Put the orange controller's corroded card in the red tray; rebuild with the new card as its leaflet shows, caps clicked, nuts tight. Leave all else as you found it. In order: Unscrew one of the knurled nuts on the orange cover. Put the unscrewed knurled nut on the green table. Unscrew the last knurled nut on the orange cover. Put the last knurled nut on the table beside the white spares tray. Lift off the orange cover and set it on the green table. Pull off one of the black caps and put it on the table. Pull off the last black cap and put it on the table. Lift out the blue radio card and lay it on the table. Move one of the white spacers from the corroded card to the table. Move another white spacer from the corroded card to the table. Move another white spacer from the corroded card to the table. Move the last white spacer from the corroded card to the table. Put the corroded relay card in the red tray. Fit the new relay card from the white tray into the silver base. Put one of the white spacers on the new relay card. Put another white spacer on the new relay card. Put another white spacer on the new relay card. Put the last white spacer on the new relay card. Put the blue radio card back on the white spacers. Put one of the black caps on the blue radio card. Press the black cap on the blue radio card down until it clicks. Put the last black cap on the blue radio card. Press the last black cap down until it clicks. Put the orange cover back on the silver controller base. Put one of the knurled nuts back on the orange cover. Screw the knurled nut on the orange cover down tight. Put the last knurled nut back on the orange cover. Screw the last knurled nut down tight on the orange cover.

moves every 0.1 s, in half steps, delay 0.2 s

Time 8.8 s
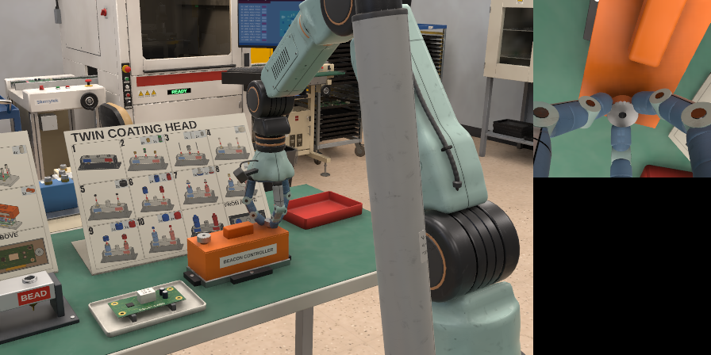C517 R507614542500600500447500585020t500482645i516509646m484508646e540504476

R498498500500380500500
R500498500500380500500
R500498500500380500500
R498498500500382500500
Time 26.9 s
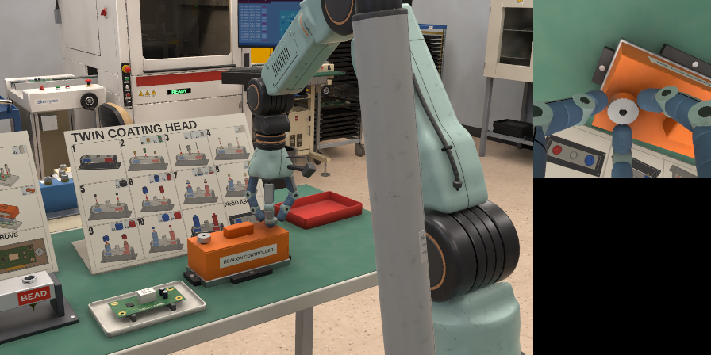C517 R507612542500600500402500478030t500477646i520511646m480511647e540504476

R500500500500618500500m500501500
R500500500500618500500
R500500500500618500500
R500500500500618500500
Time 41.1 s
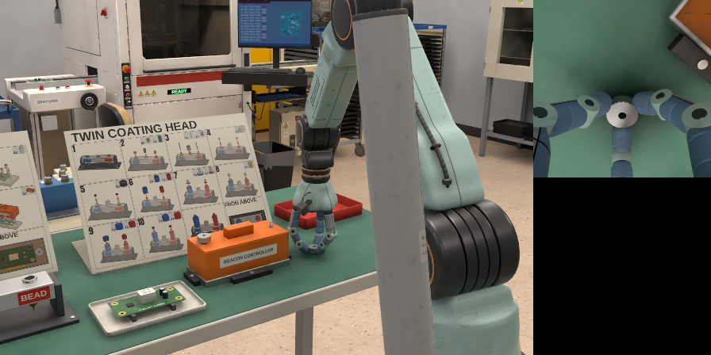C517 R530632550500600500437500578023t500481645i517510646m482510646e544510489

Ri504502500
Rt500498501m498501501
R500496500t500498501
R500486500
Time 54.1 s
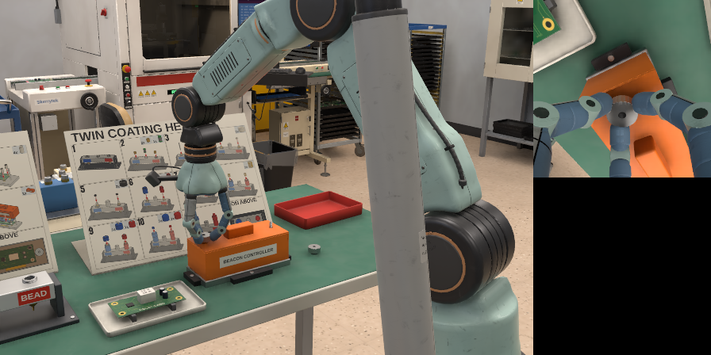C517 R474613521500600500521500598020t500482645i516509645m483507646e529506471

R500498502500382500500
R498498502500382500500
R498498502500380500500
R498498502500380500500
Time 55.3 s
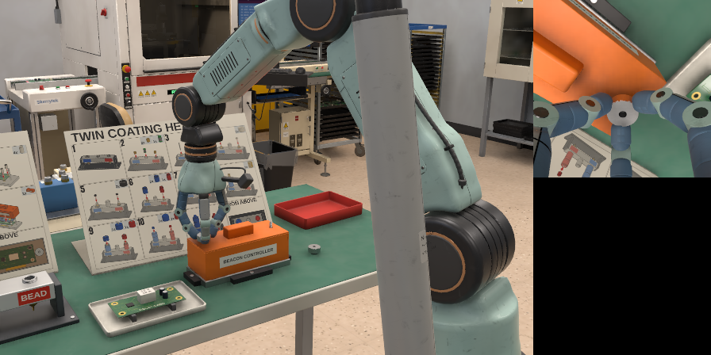C517 R474613521500600499440500420020t500483645i517509646m485508646e529506471

R500498500500382500500
R500498500500382500500
R500498500500388500500
R500498500500430500500
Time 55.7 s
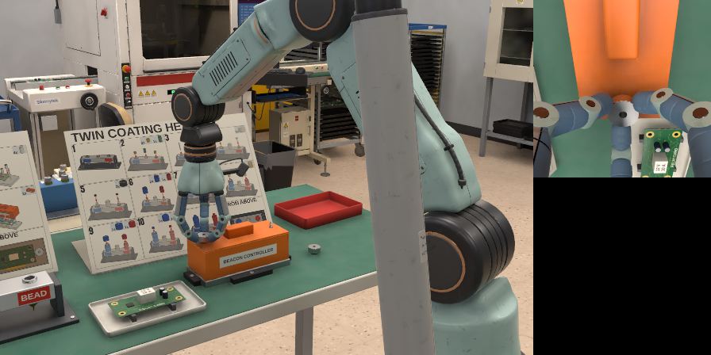C517 R474613521500600500525500403020t500483645i516509646m484508646e529506471

hold
Rt500507497i487495494m514496493
Rt500505498i490496495m512498495
hold
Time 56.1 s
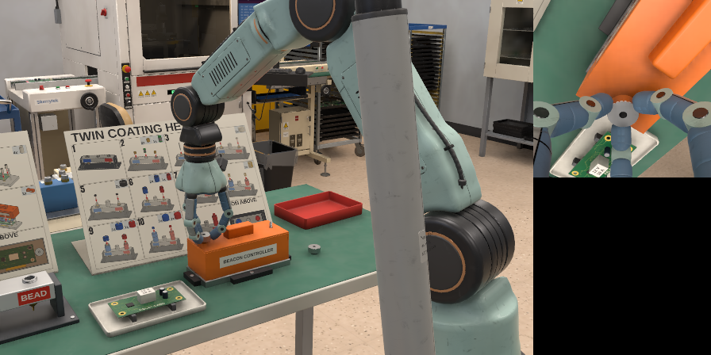C517 R474613521501600500562500422020t500483645i516509646m484508646e529506471

hold
hold
R500496500
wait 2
R500498500500506500500t500505498i491496496m510497496
R500498500500520500500t500502500i497499499m503499499
R500498500500560500500t500499500i501501500m499500500
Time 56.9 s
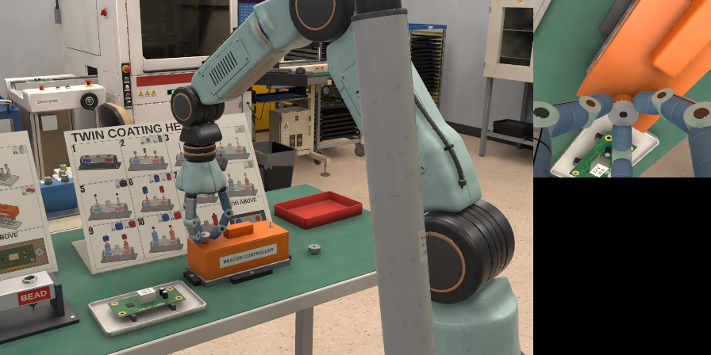C517 R474613521501600500560500420021t500483645i517510646m484509646e529506471

R500498500500598500500t500497500i502502500m497501500
R502498500500616500500
R502500500500618500500i501501500
R500500500500620500500t500499500m498501500
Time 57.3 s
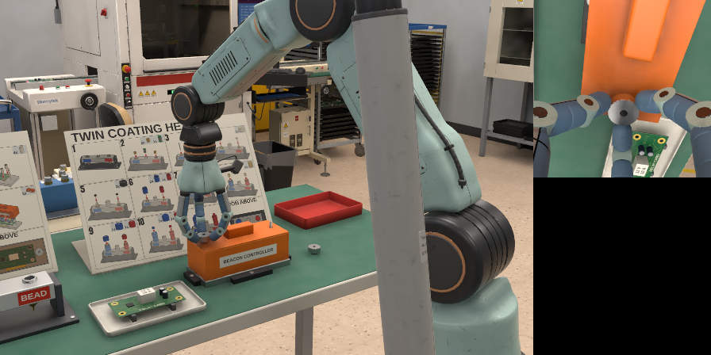C517 R474613521500600500502500400026t500480646i519511646m482510646e529506471

R500500500500620500500t500498500
R500500500502618500500i501500500m498501500
R500500500500618500500t500498501m499501500
R500500500500620500500t500498501
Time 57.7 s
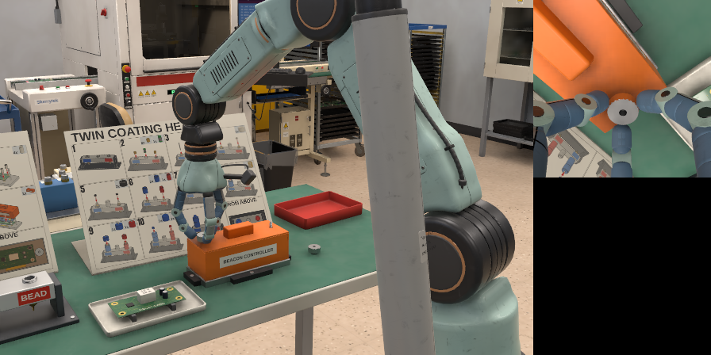C517 R474613521500600500423500436029t500478646i519512646m480511646e530506471

R500500500500618500500
R500500500500618500500
R500500500500618500500i501500501
R500500500500620500500
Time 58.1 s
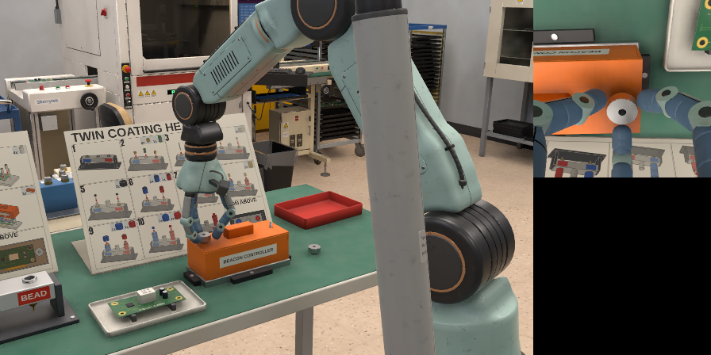C517 R474613521500600500402500521031t500476647i520512646m480512646e530506471

R500500500500620500500
R500500500500618500500
R500500500500618500500
R500500500500620500500
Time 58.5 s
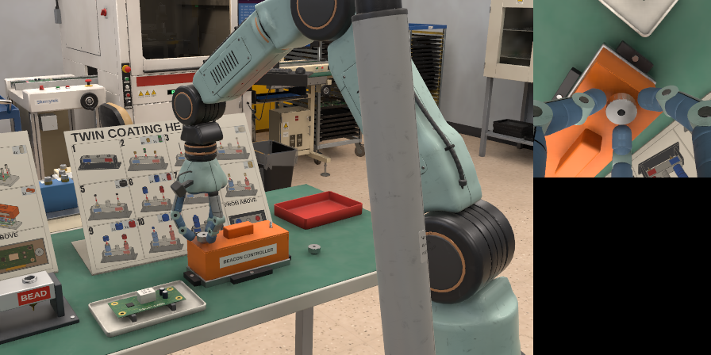C517 R474613521500600500456500590032t500476647i521512647m480512646e530506471

R500500500500620500500
R500500500500618500500
R500500500502618500500
R500500500502618500500
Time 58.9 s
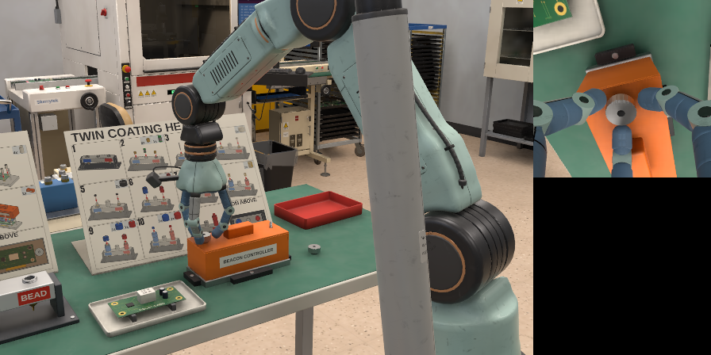C517 R474613521500600500543500590032t500476647i521512647m480512646e529506471

R500500500500620500500
R500500500500618500500
R500500500500620500500
R500500500500618500500
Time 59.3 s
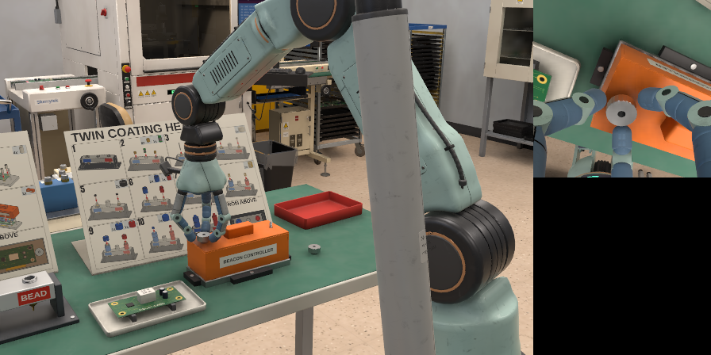C517 R474613521500600500597500523032t500476647i521512647m480512646e529506471

R500500500500610500500
R500500500500568500500
R500500500500524500500
hold
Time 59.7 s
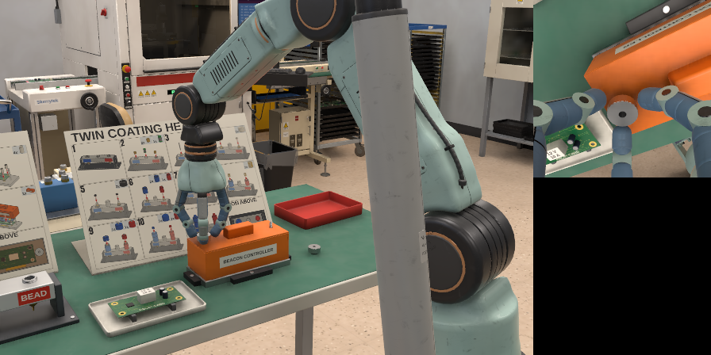C517 R474613521500600500587500451032t500476647i521512647m480512646e529506471

hold
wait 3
R500502500
hold
hold
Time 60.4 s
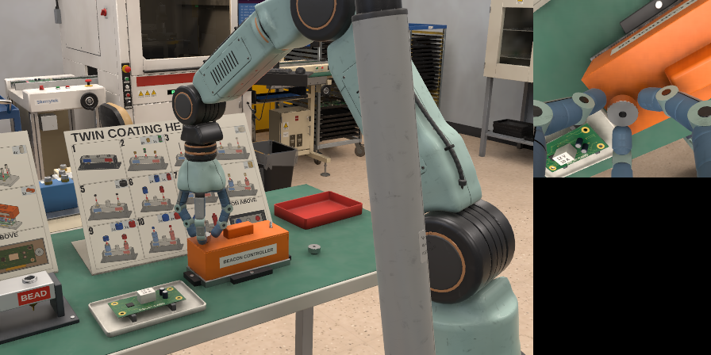C517 R474613521500600500587500450032t500476647i521512647m480512646e529506471

hold
Rt500505500i495497500m504498500
R500500498500496498500
R500500498500492498500t500505500i495497500m504498500
R498500500500482500500t500502499i497499498m502499499
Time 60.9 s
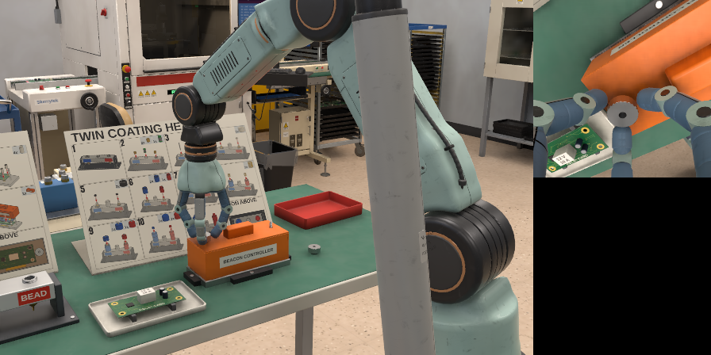C517 R474613521500600500587500451025t500480647i518510647m482510647e529506471

R500500500500444502500t500505498i492496496m506496497
R500500500500404500500t500508496i488493493m511494494
R500500500500386500500t500509496i488491493m513494494
R500500500500380500500t500510495i487491493m514495493
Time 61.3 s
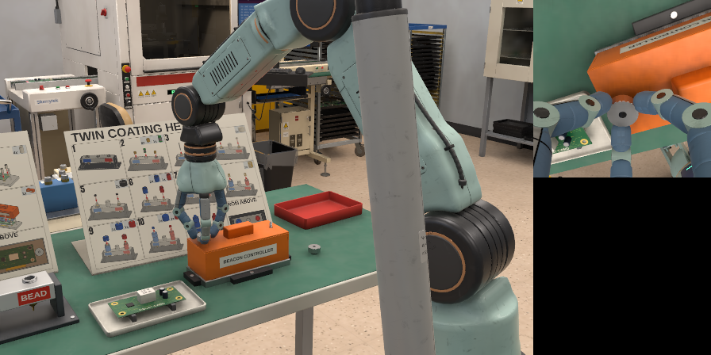C517 R474613521500600500599500490021t500482646i516510646m483508646e529506471

R500498500500380500500t500510495i486490492m516494492
R500498500500380500500t500511495i485490492
R500498502500380500500m516494492
R500498502498380500500
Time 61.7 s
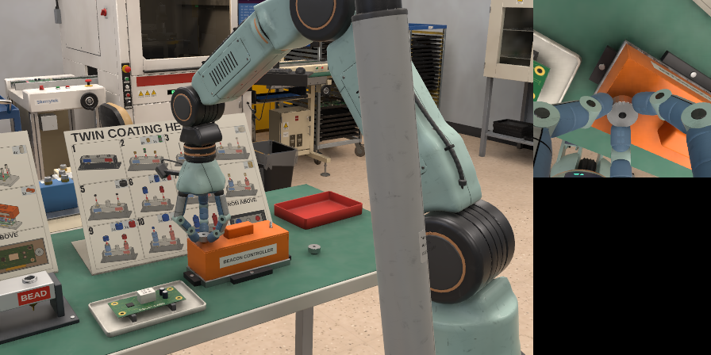C517 R474613521500600501570499572020t500483645i515509646m483508646e529506471

R500498502498382500500
R500498502500380500500
R500498500500382500500
R500498500498382500500
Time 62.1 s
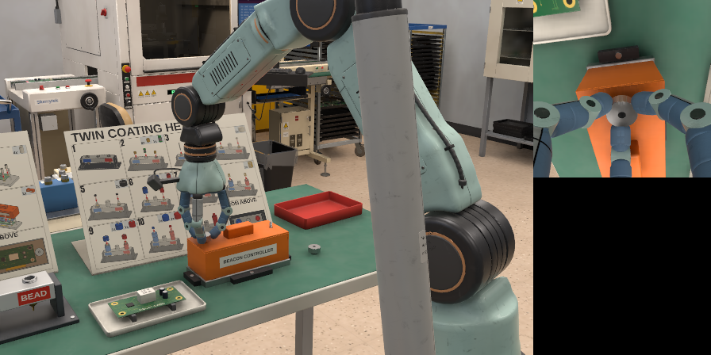C517 R474613521500600500487500599020t500482646i515508646m484508646e529506471

R500498502498380500500
R498498502500382500500m517495492
R498498500500382500500
R498498500500382500500
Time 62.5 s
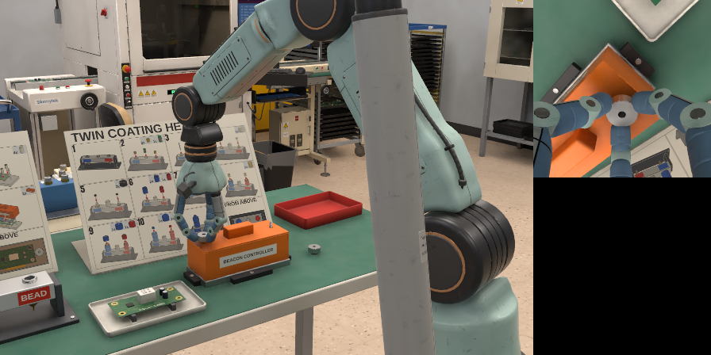C517 R474613521500600500414500552020t500482646i516508646m484508645e529506471

R498498502500380500500
R498498500500380500500
R500498500498380500500
R500498500498382500500
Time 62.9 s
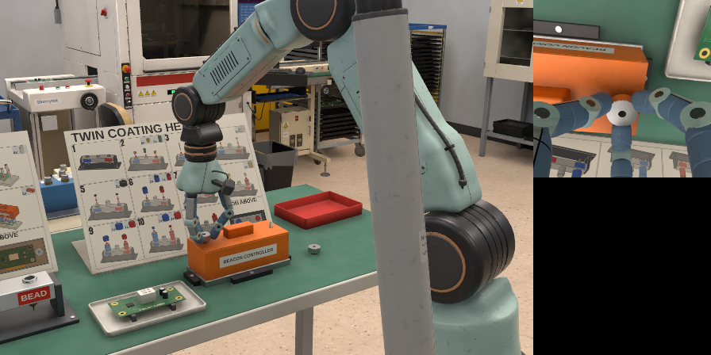C517 R474613521500600500406500465020t500482646i516508646m485508645e529506471

R498498500500382500500
R498498500500380500500
R500498500500382500500
R500498500500380502500
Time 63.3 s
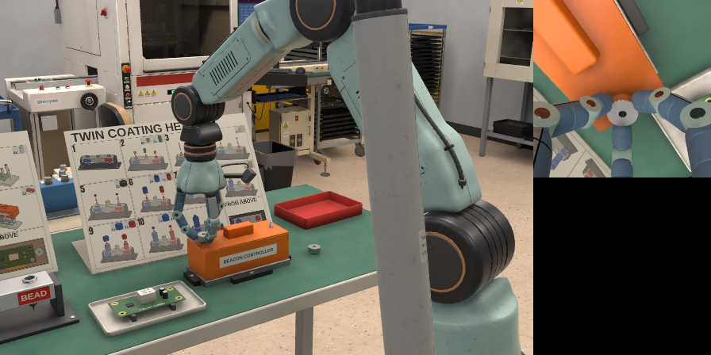C517 R474613521500600500468500405020t500482646i517508646m485509645e529506471

R500498500500380502500
R500498500500390500500
R500498500500430500500
R500498500500476500500
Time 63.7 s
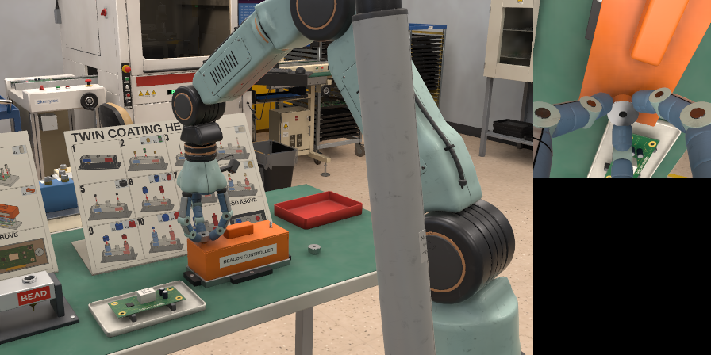C517 R474613521500600500553500415020t500483646i516508646m485509646e529506471

Rt500509496i486493493m513496494
Rt500507497i488495494m511497495
hold
hold
Ri488494494
R500498500
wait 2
R500498500500508500500t500503499i494497498m506498498
R500498500500522500500t500499500i499500500m501500500
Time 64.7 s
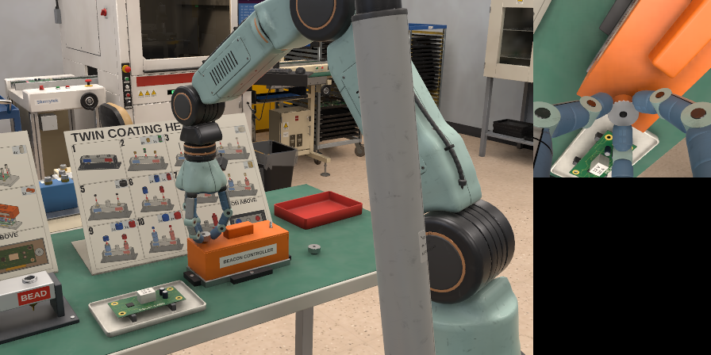C517 R474613521500600500562500421020t500483646i517509647m484510646e529506471

R500498500500560500500t500498500i502501500m498501500
R500498500500598500500t500496500i503502500m496502500
R500500500500616500500
R500500500500618500500i502502500m498501500
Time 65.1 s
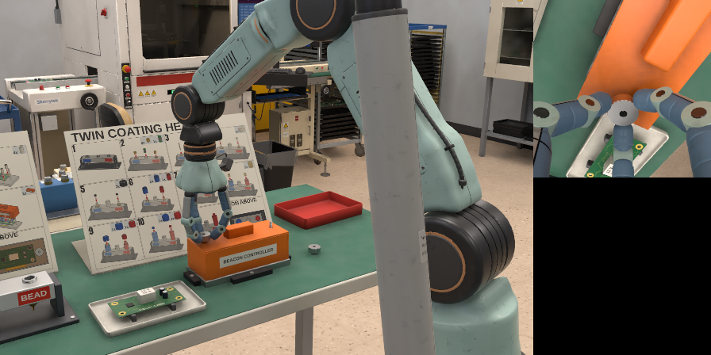C517 R474613521500600500533500406024t500481646i519509647m483511646e529506471

R500500500500618500500t500498500m499500500
R500500500500620500500m499500500
R500500500500620500500
R500500500500618500500
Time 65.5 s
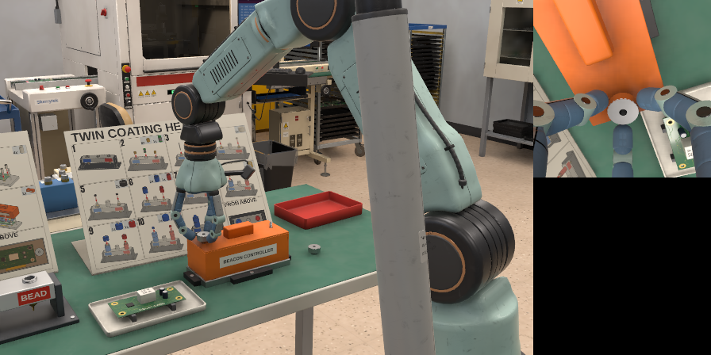C517 R474612521500600500447500415030t500477646i521511647m481512646e530506471

R500500500500618500500
R500500500500618500500
R500500500500620500500t500499500
R500500500500620500500
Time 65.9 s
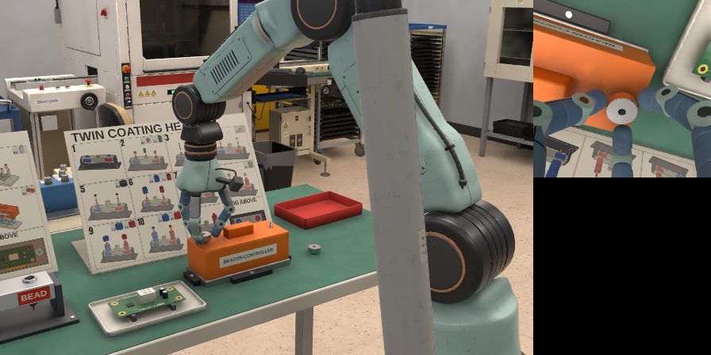C517 R474612521499600500401499488031t500477646i521511647m480512646e530506471

R500500500500620500500
R500500500500618500500
R500500500500618500500
R500500500500618500500
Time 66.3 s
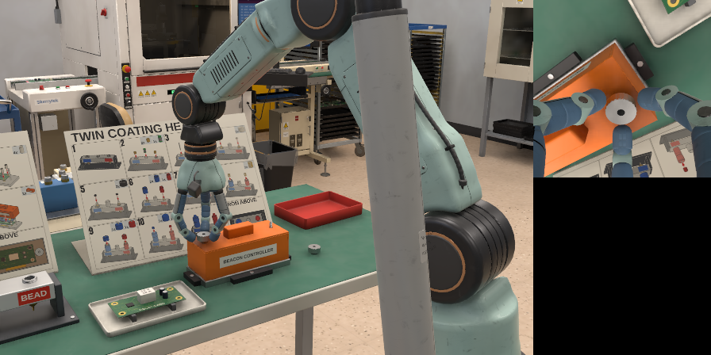C517 R474612521500600500429500570032t500476646i521511647m480512646e530505470

R500500500500618500500
R500500500500620500500
R500500500500618500500
R500500500500618500500
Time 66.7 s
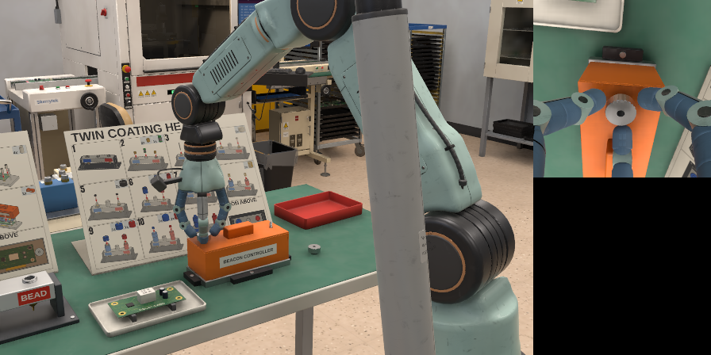C517 R474612521500600500511500599032t500476646i521511647m480512646e530506471

R500500500502618500500
R500500500502618500500
R500500500500620500500
R500500500500618500500
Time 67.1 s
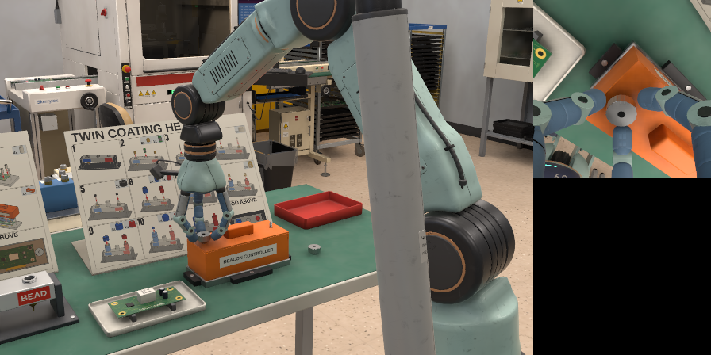C517 R474612521500600500585500553032t500476646i521511647m480512646e529506470

R500500500500618500500
R500500498500610500500
R500500500500570500500
R500500500500524500500
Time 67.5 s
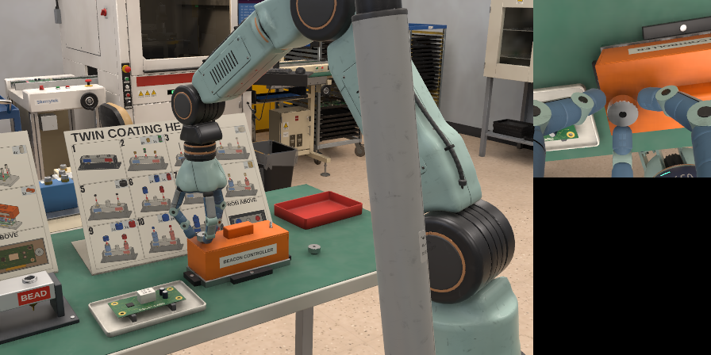C517 R474612521500600500595500468032t500476646i521511647m480512646e529506471

hold
hold
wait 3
R500502500
hold
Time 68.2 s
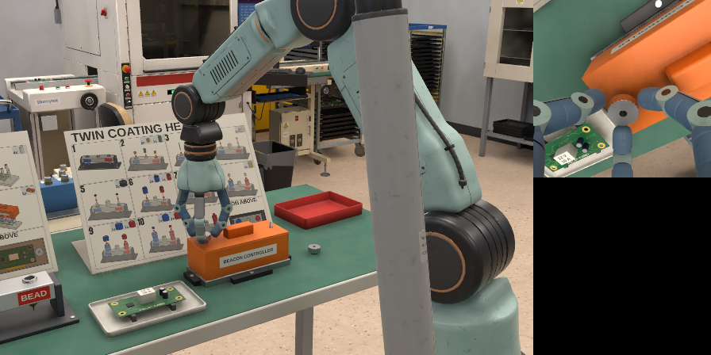C517 R474613521500600500586500449032t500476646i521511647m480512646e529506471

hold
hold
R500500500500498500500t500504500i494497499m504498500
R500500502500496500500
R500500502500492500500t500504500m504498500
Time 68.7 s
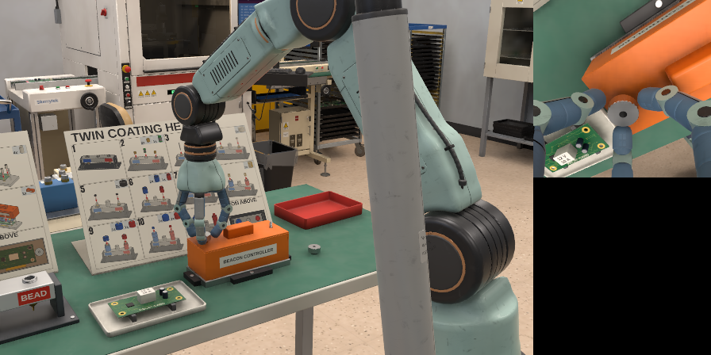C517 R474613521500600500587500450030t500477646i520511647m480512646e529506471

R500500500500482500500t500504500i499500500m503498500
R500500500500442500500t500502499i495497498m504497498
R500500500500402500500t500506497i490494495m510494495
R500500500500384500500t500510495i484490491m516493491
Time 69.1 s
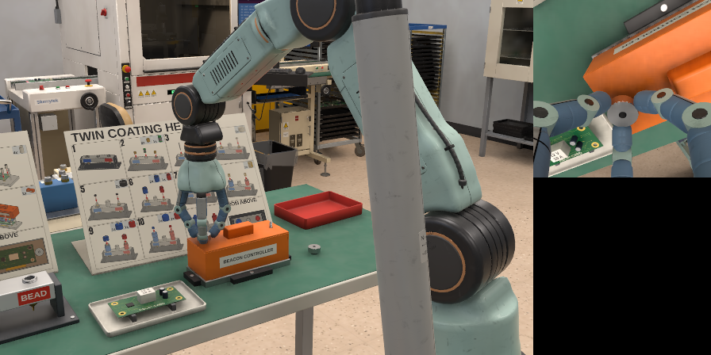C517 R474613521500600500595500470023t500481646i517510647m482509647e529506471

R500500500500382500500m517494491
R500498500500382500500
R500498502500382500500
R500498502500382500500
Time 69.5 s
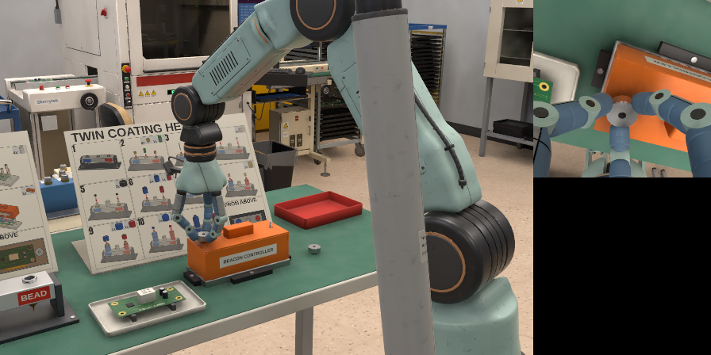C517 R474613521500600500584500555020t500482645i515509646m483507646e529506471

R500498502500382500500m517495492
R500498502500380500500m517496492
R500498502498380500500
R500498502498382500500
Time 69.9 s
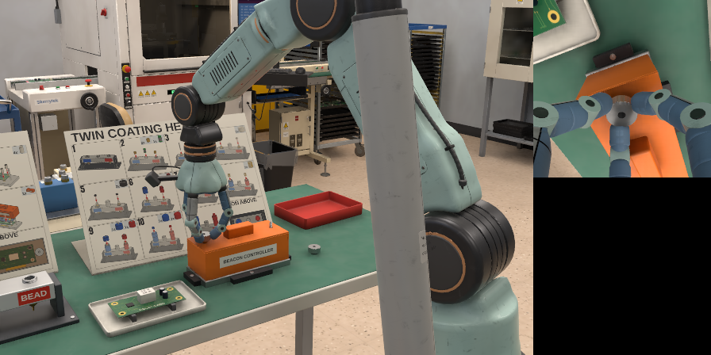C517 R474613521500600501509499600020t500482645i515508646m483507646e529506470

R500498502500382500500
R500498502500380500500
R500498502500380500500
R500498502498382500500
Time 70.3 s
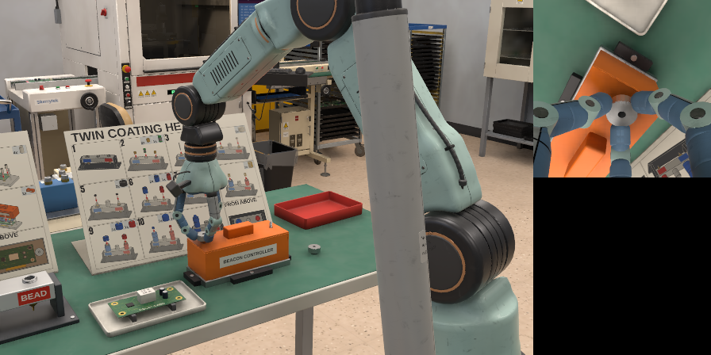C517 R474613521500600500428500569020t500482645i516508646m484508646e530506471

R500498502498382500500
R498498502500380500500
R498498502500382500500
R500498502500382500500i484493492m515496493
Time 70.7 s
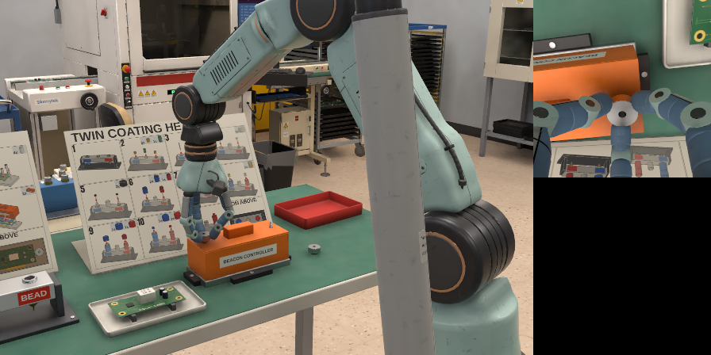C517 R474613521500600500401500486020t500482645i516508646m484508646e529506471

R500498502500380502500
R498498500500382500500
R498498500500382500500i483493491
R498498500500380500500
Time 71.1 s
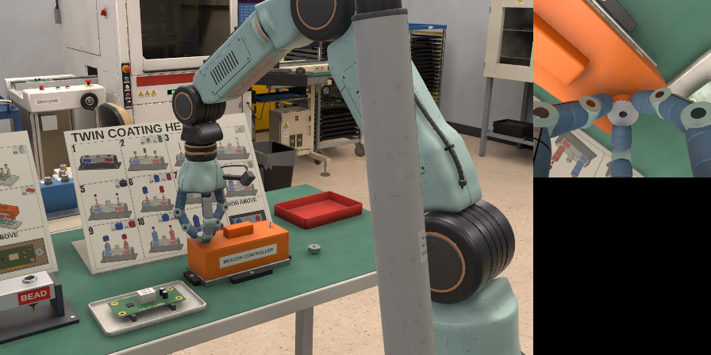C517 R474613521500600500448500414020t500483645i516508646m484508646e529506471

R500498500500380500500
R500498500500382500500
R500498500500390500500
R500498500500430500500
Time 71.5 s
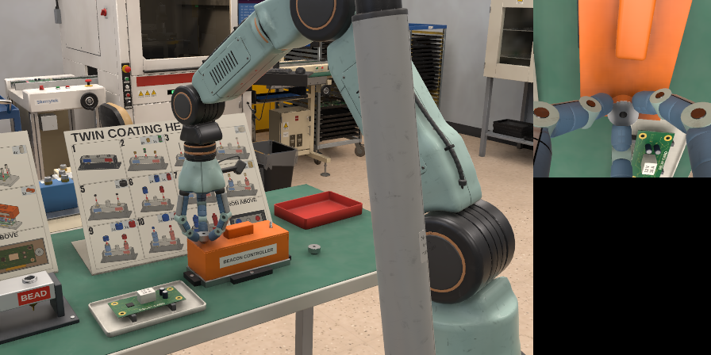C517 R474613521500600500535500406020t500483645i516509646m484509646e529506471

hold
R500498500500496500500
hold
hold
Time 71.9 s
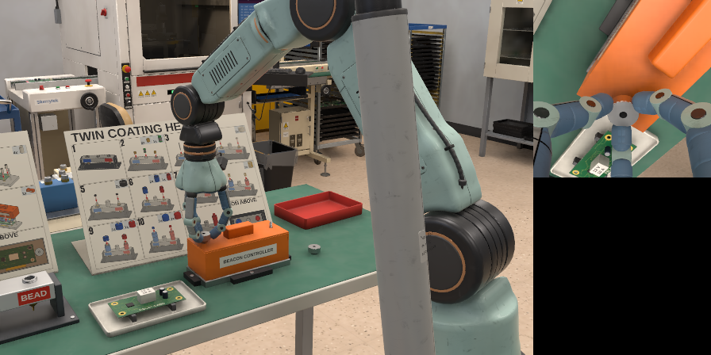C517 R474613521501600500562500422020t500483645i516509646m484509646e529506471

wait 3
R500496500
hold
hold
R500498500500506500500t500506497i487494493m512496494
R500498500500518500500t500502499i495498498m504499498
R500496500500556500500t500499500i501501500m499500500
R500496500500596500500t500497500i502502500m497501500
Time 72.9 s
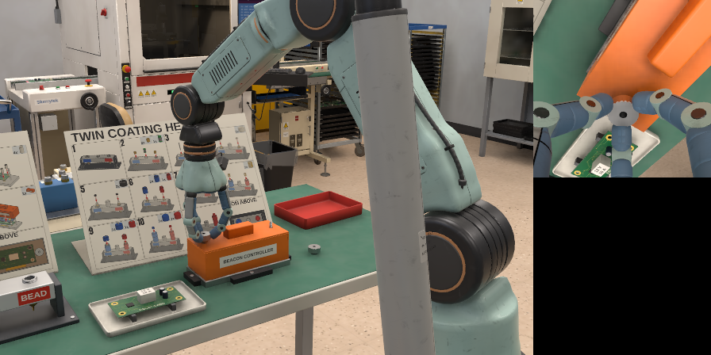C517 R474613521501600500557500418021t500483645i517509646m484509646e529506471

R500498500500614500500t500497500i502502500
R500500500500618500500m498501500
R500502500500620500500i502501500
R500502500500620500500t500498501m499501500
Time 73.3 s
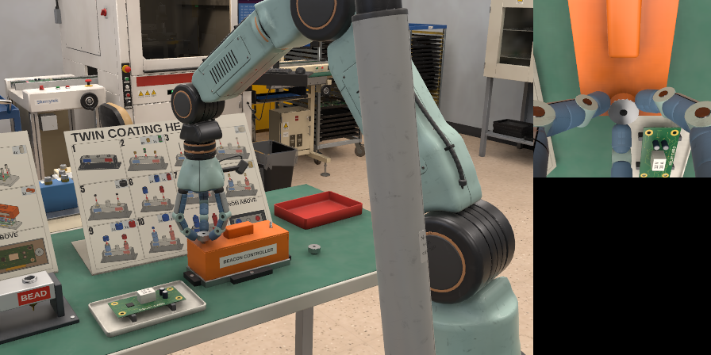C517 R474612521500600500481500402027t500479645i519511647m481510646e529506471

R500500500500618500500m499501500
R500500500500620500500t500498501
R500500500500620500500
R500500500500620500500t500499500
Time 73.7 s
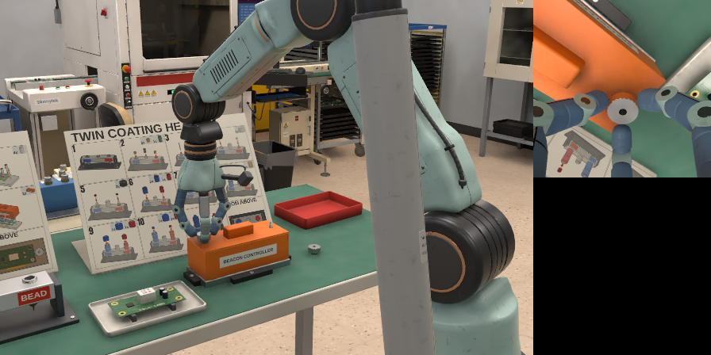C517 R474612521500600500411499454030t500478646i520511647m480511646e530506471

R500500500500620500500t500499500
R500500500500618500500
R500500500500618500500
R500500500500618500500
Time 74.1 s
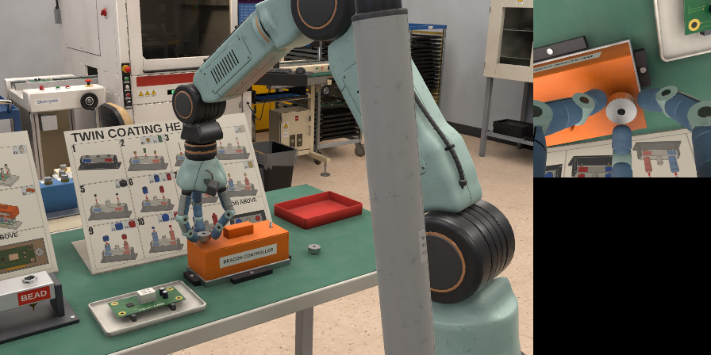C517 R474612521499600500409499541031t500477646i520511647m480511646e530505471

R500500500500618500500
R500500500500618500500
R500500500500618500500
R500500500500610500500
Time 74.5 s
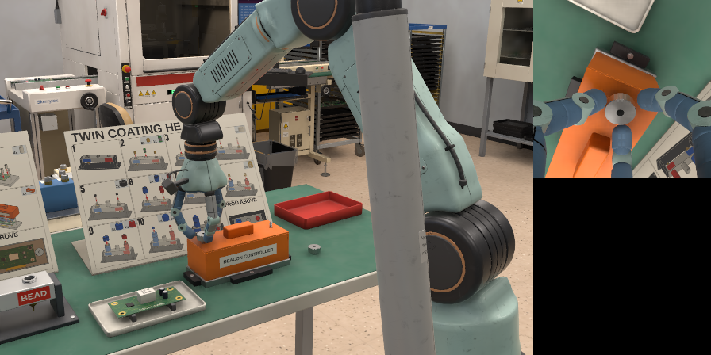C517 R474612521500600500475500597031t500476646i520511647m480511646e530505470

R500500500500570500500
R502500500500524500500
hold
hold
